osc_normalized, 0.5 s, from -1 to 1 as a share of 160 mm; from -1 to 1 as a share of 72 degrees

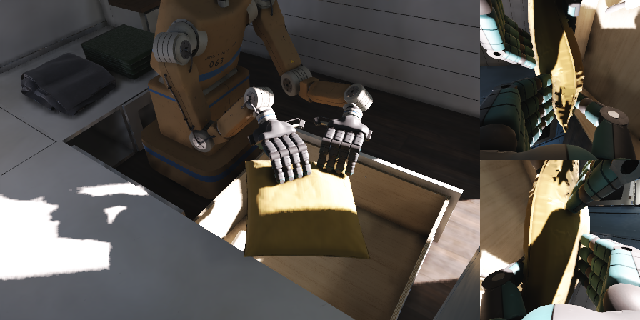R 647 -307 468, 70 -46 -55, 46 -29 84, 84, tips 0 -59 180, 43 51 184, 14 51 184, -14 51 184, -43 51 184. L 750 -196 462, 19 -90 -39, -12 38 -92, 37, tips 0 37 178, 43 -26 183, 14 -26 183, -14 -26 183, -43 -26 183. Camera 1056 -993 1263, -48 56 -67, 79 60 -7

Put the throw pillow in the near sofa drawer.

[0.177, 0.243, -0.230, 0.021, 0.053, 0.247, 0.12, 0.000, 0.000, 0.000, 0.000, 0.000, 0.000, 0.000, 0.000, 0.000, 0.000, 0.000, 0.000, 0.000, 0.000, 0.000, -0.041, 0.398, -0.229, 0.083, 0.027, 0.212, 0.71, 0.000, 0.000, 0.000, 0.000, 0.000, 0.000, 0.000, 0.000, 0.000, 0.000, 0.000, 0.000, 0.000, 0.000, 0.000]
